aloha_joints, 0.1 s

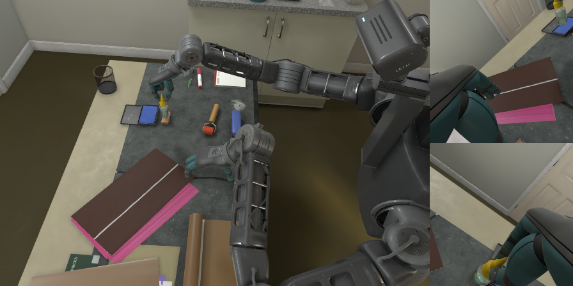R joints 72 18 -42 57 45 -75 9, 759 -175 207, 0 1 -100, 97 25 0, 4, tips 16 31 124, 16 56 126, 6 45 63, -11 43 56. L joints 77 39 -67 120 52 -98 71, 503 91 229, 0 0 -100, -100 0 0, 96, tips 15 12 123, 21 -106 124, 4 -106 125, -13 -107 122. Torso joints 376. Base. Camera 381 610 1021, 14 -62 -78, -96 -27 5
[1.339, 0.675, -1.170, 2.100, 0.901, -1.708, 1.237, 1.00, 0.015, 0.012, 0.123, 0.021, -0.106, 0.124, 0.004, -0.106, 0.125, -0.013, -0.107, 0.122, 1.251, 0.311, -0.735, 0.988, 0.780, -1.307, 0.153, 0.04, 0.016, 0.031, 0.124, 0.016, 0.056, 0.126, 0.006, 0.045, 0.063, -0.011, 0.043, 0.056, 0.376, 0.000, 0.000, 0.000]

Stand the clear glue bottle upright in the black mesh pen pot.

[1.339, 0.678, -1.170, 2.103, 0.902, -1.708, 1.238, 1.00, 0.015, 0.012, 0.123, 0.021, -0.106, 0.124, 0.004, -0.106, 0.125, -0.013, -0.107, 0.122, 1.250, 0.311, -0.736, 0.991, 0.779, -1.309, 0.155, 0.00, 0.018, 0.044, 0.120, 0.019, 0.042, 0.121, 0.006, 0.045, 0.062, -0.011, 0.043, 0.056, 0.376, 0.061, 0.014, -0.052]
